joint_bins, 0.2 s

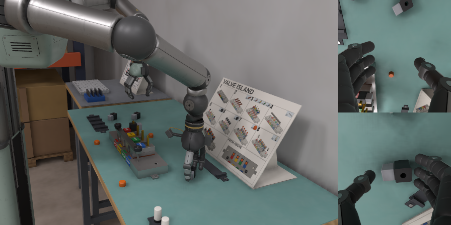R joints 82 29 -111 77 -64 -2 73, 572 -209 30, 0 0 -100, 41 91 0, 63, tips 0 -41 145, 23 40 147, 0 40 147, -23 40 147. L joints 108 57 -125 128 -69 -4 -4, 399 284 154, 0 0 -100, 94 34 0, 64, tips 0 42 145, 23 -40 147, 0 -40 147, -23 -40 147. Torso joints 870. Base. Camera 399 -1098 534, 10 94 -32, 100 -9 4

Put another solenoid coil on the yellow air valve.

128 128 128 127 128 128 128 122 128 130 128 128 126 128 128 126 128 128 126 128 128 128 128 128 128 128 128 130 128 128 128 128 128 128 128 128 128 128 128 128 128 128 128 128
